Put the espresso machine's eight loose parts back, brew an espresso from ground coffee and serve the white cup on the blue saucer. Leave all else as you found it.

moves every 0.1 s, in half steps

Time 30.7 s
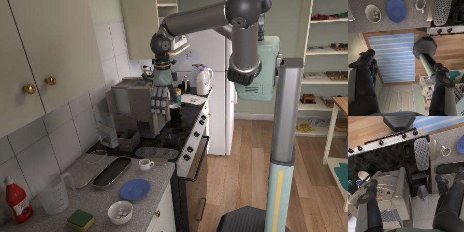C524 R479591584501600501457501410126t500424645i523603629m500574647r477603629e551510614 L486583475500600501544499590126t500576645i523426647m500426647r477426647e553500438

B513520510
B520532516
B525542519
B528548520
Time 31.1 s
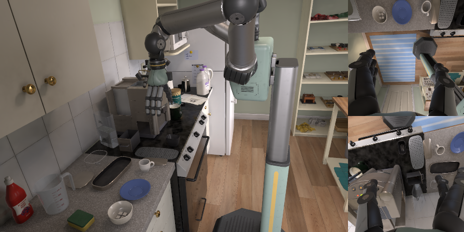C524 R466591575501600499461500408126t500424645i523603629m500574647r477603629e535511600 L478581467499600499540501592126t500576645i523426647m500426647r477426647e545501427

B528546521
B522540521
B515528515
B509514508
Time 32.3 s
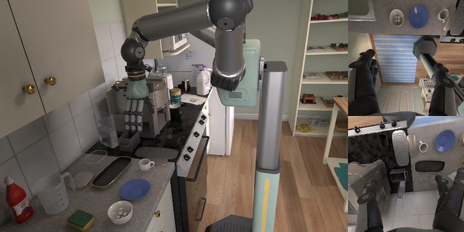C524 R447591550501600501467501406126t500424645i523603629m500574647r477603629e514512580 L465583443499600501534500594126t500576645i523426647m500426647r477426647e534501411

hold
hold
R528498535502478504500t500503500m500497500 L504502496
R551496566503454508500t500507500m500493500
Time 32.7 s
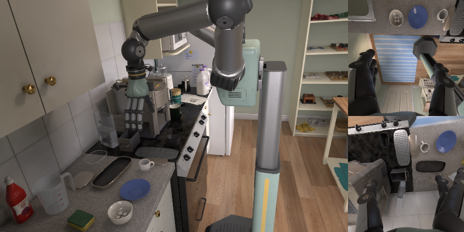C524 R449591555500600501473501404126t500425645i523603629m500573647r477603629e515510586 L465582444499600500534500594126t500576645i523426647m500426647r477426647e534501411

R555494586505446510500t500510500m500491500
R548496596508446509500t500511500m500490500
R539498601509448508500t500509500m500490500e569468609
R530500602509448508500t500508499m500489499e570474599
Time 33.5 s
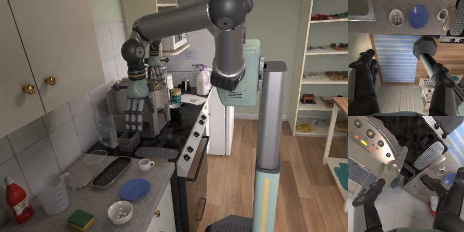C524 R462590600485599506550513414085t500444645i523603629m500547646r477603629e538500624 L466582444499600500534500594126t500576645i523426647m500426647r477426647e534502411

R501510608515448508500t500509499m500489489e546540596
R501516605516448506500t500509498m500489486e547544589
R502524600517450505500t500509495m500490490e543550584
R501534592517452505500t500509493m500496495e540556581
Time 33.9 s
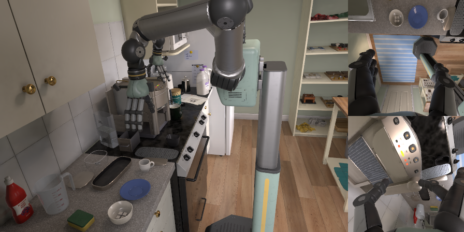C524 R462594623477597508578523442059t500454643i523603629m500531632r477603629e545508640 L466582444499600500534500594126t500576645i523426647m500426647r477426647e534502411

R500544569514458505500t500509490m500497499e534556570
R500550543513466503500t500509488e526554555
R501550520509480502500t500509491m500498500e518554546
R502542504506492502500t500507499i500498502m500492497r500498502e512544535
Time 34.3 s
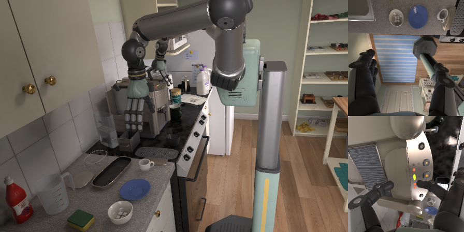C524 R462604635473596509589529466044t500467631i523603629m500529631r477603629e548518650 L466582444499600500534500594126t500576645i523426647m500426647r477426647e534502411

R500524497t500495504i500499500m500499500r500499500
R501508496t500497499m500501500
R501500496500500500500t500501497i500501499r500501499
R501500496t500504497
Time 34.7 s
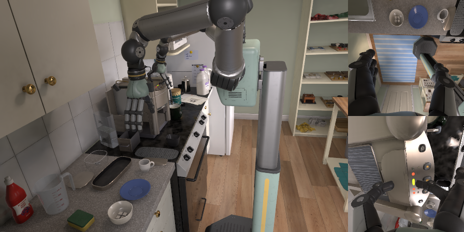C524 R462607635472596510590530467043t500467630i523602629m500527630r477602629e547521651 L466582444499600500534500594126t500576645i523426647m500426647r477426647e534502411

Ri500500501m500493498r500500501
Rt500499499i500500501m500501500r500500501
Rt500501500
hold
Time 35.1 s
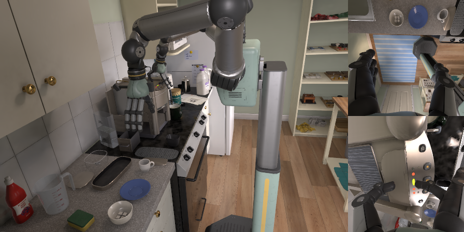C524 R462607635472596510590530467040t500469629i523602629m500526630r477602629e547521651 L466582444499600500534500594126t500576645i523426647m500426647r477426647e534502411

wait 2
Ri500502498r500502498
R502500494
R501500493
R501498493
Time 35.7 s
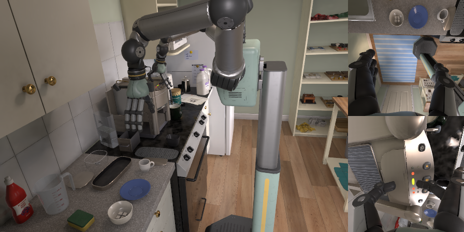C524 R462607635472596510590530467041t500470629i523601631m500528630r477601631e547521651 L466582444499600500534500594126t500576645i523426647m500426647r477426647e534502411

hold
hold
hold
R497502497
R491502498500498500500
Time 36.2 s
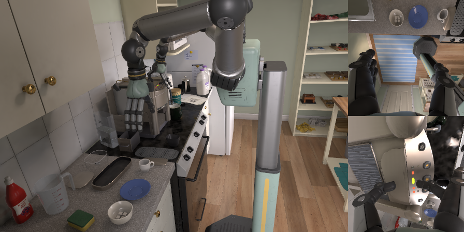C524 R462607635472596510590530467040t500470629i523601631m500528630r477601631e547521651 L466582444499600500534500594126t500576645i523426647m500426647r477426647e534502411

R490502496
R494504498 L500502494
R498508496
R501512496
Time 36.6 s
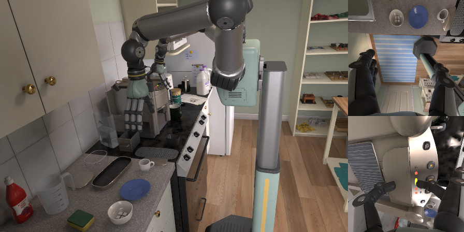C524 R460608635472596510590529468040t500470629i523601631m500528630r477601631e545521651 L465582444499600500534500594126t500576645i523426647m500426647r477426647e534502411

R501512496
R503512497
R501500496m500500501 L502502494
hold
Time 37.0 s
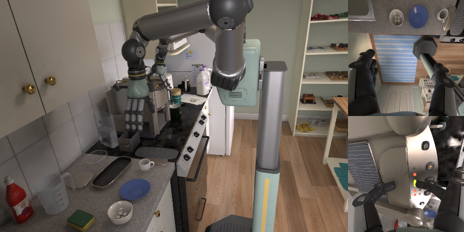C524 R460610635472596510590530468039t500470629i523601631m500527629r477601631e545522651 L466582444499600500534500594126t500576645i523426647m500426647r477426647e534502411

hold
hold
hold
hold
R489498501
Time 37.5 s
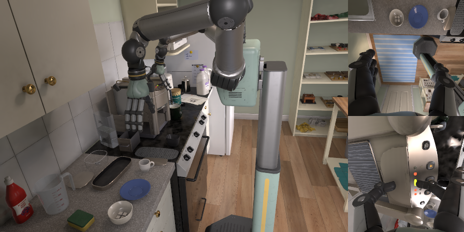C524 R460609635472596510590529468040t500470629i523601631m500528630r477601631e545522651 L466582443499600500534500594126t500576645i523426647m500426647r477426647e534502411

R479496503500498500500
R478496504m500500501
R479498503
R483498504
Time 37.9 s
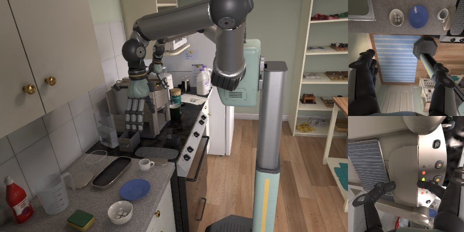C524 R456608636473596509590529469043t500470629i523601631m500530630r477601631e543522649 L466582443499600500534500594126t500576645i523426647m500426647r477426647e534502411

R487498502
R490496502m500496501
R492492501m500494501
R492484501m500492500
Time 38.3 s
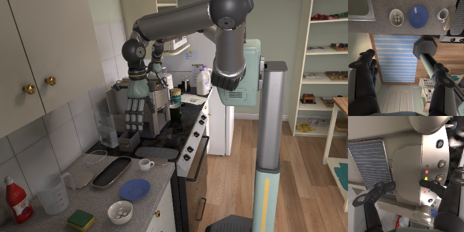C524 R455606636473596509590529469048t500470629i523601631m500535633r477601631e542521648 L466582443499600500534500594126t500576645i523426647m500426647r477426647e534502411

R492474501m500490498
R489468501m500487497
R483470504m500485496
R476472506m500484495
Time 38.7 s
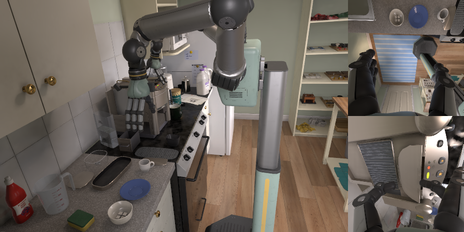C524 R454600637473596509590529468048t500470629i523601631m500535633r477601631e542519647 L466582443499600500534500594126t500576645i523426647m500426647r477426647e534502411

R469474508m500483495
R465482509m500483496
R464488511m500487498
R464494511m500495502
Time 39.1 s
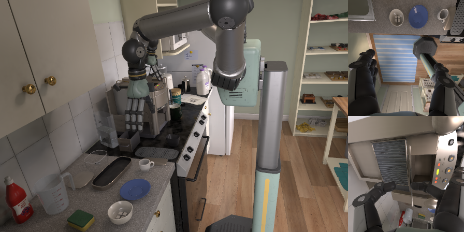C524 R447594639473596509590529469028t500470629i523601631m500516625r477601631e538517643 L466582444499600500534500594126t500576645i523426647m500426647r477426647e534501411

R468494509m500502504
R472494507m500506506
R475492507m500509503
R479494506m500509502
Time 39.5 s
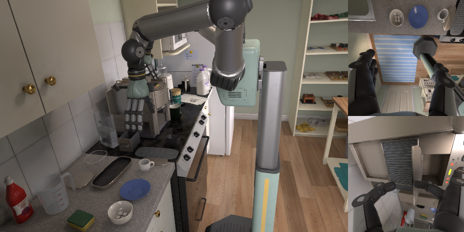C524 R440593641473596509590529468037t500470629i523601631m500525630r477601631e533518639 L466582443499600500534500594126t500576645i523426647m500426647r477426647e535502411

R476500506m500506501
R476504506
R478506504m500499500
R480502504m500494500
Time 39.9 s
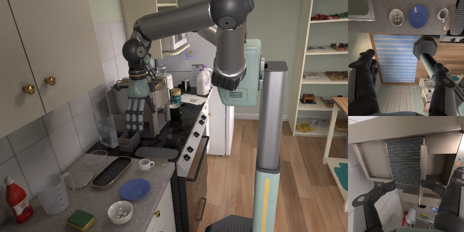C524 R437592642473596509590529468050t500470629i523601631m500538631r477601631e530519636 L466582443499600500534500594126t500576645i523426647m500426647r477426647e534502411

R485492502m500490499
R492480501m500486499
R503468497m500483497e526482513
R529462485m500480496
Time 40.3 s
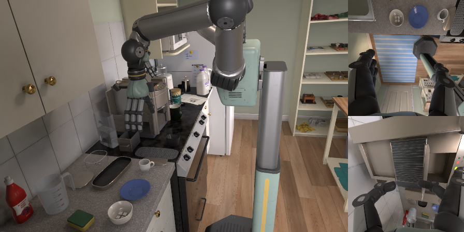C524 R437587643472596509590529469040t500470629i523601631m500528631r477601631e530516634 L465582444500600500534500594126t500576645i523426647m500426647r477426647e534502411

R555468477m500492498
R547480480m500501500
Rm500505501
hold
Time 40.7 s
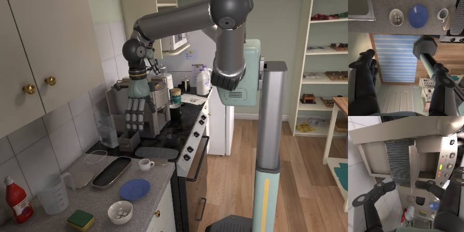C524 R445583640472595510590530469039t500470629i523601630m500527630r477601630e537512638 L466582443499600500534500594126t500576645i523426647m500426647r477426647e535502411

hold
hold
hold
R504500498
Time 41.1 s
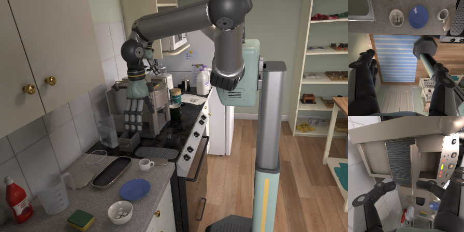C524 R444584640472596510590529469040t500470629i523601630m500528630r477601630e537513638 L465583444500600500534500594126t500576645i523426647m500426647r477426647e534502411

hold
hold
hold
hold
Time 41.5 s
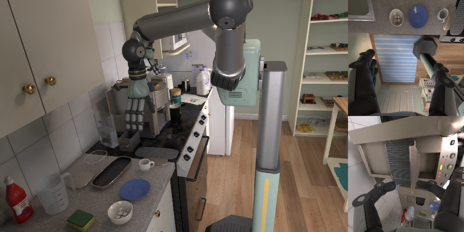C524 R444584640472596509590530468040t500470629i523601630m500528630r477601630e537513638 L466582444499600500534500594126t500576645i523426647m500426647r477426647e535502411

hold
Rt500495506i500498502m500506506r500498502
Rt500483513i500490507m500520514r500490507 L501502496
Rt500470517i500480513m500535516r500480513
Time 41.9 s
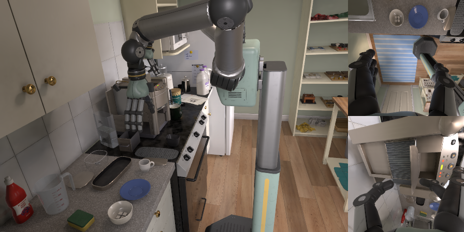C524 R444584640472596509590529469054t500464635i523598633m500536638r477598633e537513638 L466582444499600500534500594126t500576645i523426647m500426647r477426647e535502411

Rt500464511i500480512m500537509r500480512
Rt500474504i500483509r500483509
Rt500482498m500511499
hold
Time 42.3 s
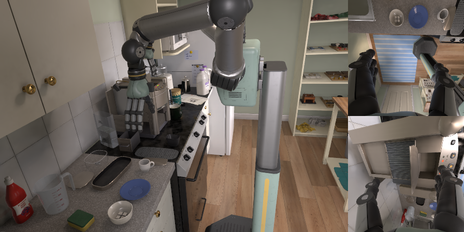C524 R444584640472596509590529468126t500428646i523575646m500573647r477575646e537513638 L466582444499600500534500594126t500576645i523426647m500426647r477426647e534502411

hold
R505502446t500501499i500497500m500498500r500497500
R510502394t500505500i500494500m500494500r500494500
R516508373t500507500i500492500m500491500r500492500
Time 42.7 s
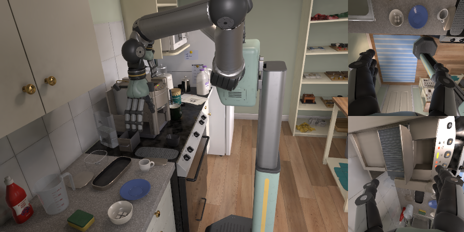C524 R445585627472596510590530468122t500429645i523570647m500569647r477570647e536512636 L466582444499600500534500594126t500576645i523426647m500426647r477426647e534502411

R521520377t500504500i500496500m500495500r500496500
R528536383t500503500i500496500m500496500r500496500e499506504
R533548393499500499500t500502500i500496500m500497500r500496500e498510506
R537562404494500495500t500503500e489520509
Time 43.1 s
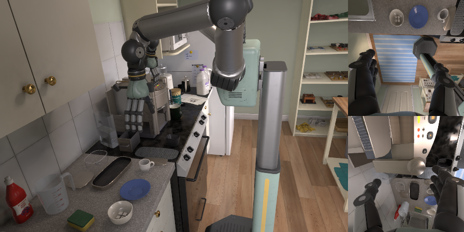C524 R452593603473596510590529468112t500433645i523563647m500563647r477563647e532512632 L466583443499600500534500594126t500576645i523426647m500426647r477426647e534502411

R542574417491502486500t500502500i500501500m500501500r500501500e484530512
R545584428490502484500t500505501i500498500m500497500r500498500e483538517
R546592436490500484500t500499500i500500499m500499500r500500499e484546521
R548596446490500484500t500502500i500500499r500500499e486552528
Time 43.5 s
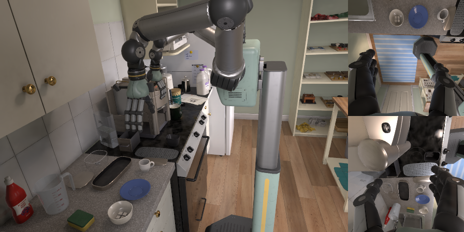C524 R462612588484599503593516466108t500436646i523562647m500561647r477562647e525519630 L466583444499600500534500594126t500576645i523426647m500426647r477426647e534502411

R550598456490502484500t500510501i500496501m500496501r500496501e488556532
R552602466490502484500t500500499i500499500m500501500r500499500e491560535
R552606474492502485500i500501500r500501500e494564534
R551606478494502489500i500502499r500502499e498564536
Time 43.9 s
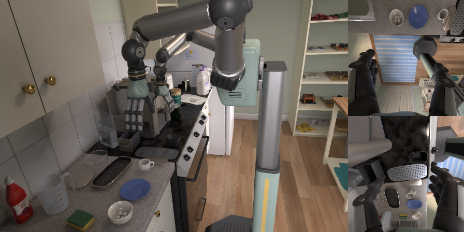C524 R473635581496600497593503463107t500437645i523562647m500562647r477562647e519531631 L466582444499600500534500594126t500576645i523426647m500426647r477426647e534502411

R551604481495500493500e501564535
R544592486e505556534
R539578489499500499500e509546532
R532564494
